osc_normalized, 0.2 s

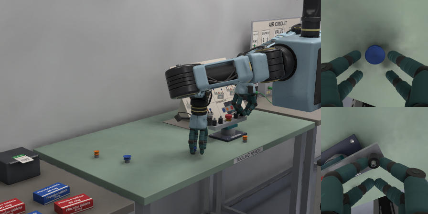R 390 -145 92, 0 0 -100, -46 -89 0, 12, tips 19 -15 131, 19 13 131, -19 7 128, -19 -8 129. L 362 203 26, 0 -1 -100, 48 -88 0, 39, tips 19 27 131, 19 -28 131, -19 -27 131, -19 27 131. Base. Camera -649 1492 602, 66 -71 -25, -73 -68 0

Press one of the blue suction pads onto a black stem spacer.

[0.002, 0.001, -0.002, 0.000, 0.000, 0.000, 1.00, 0.000, 0.000, 0.000, 0.000, 0.000, 0.000, 0.000, 0.000, 0.000, 0.000, 0.000, 0.000, 0.000, 0.000, 0.000, 0.000, 0.000, 0.000, 0.30, 0.000, 0.000, 0.000, 0.000, 0.000, 0.000, 0.000, 0.000, 0.000, 0.000, 0.000, 0.000, 0.000, 0.000, 0.000]
